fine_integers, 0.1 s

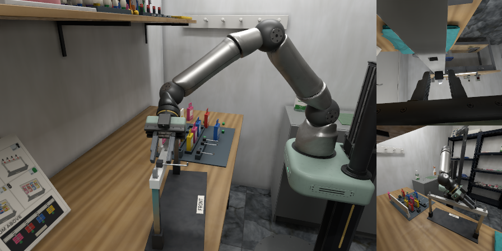R 518 471 248, -14 82 -56, -99 -16 0, 32. Base. Camera 306 994 573, 24 -89 -38, -96 -26 1
51845,47083,24848,-17796,15137,9564,3174,0,0,0

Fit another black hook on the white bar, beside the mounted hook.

52008,45600,25756,-18099,14858,9483,3225,2,7,0
